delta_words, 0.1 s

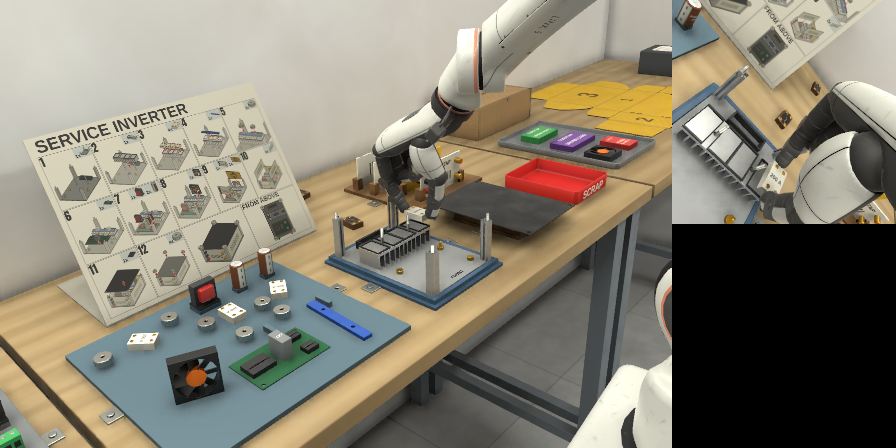R 100 439 1004, 12 98 16, -78 -1 62, 20, tips 21 35 177, 22 89 179, 10 64 89, -14 60 80, -31 59 72. Base. Camera 512, -3 42 91, 100 7 0

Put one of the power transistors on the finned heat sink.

R left 1 down 8 tipaway 0 close 15t501510498i501490498m500499500r500500500l501500500 B500500500
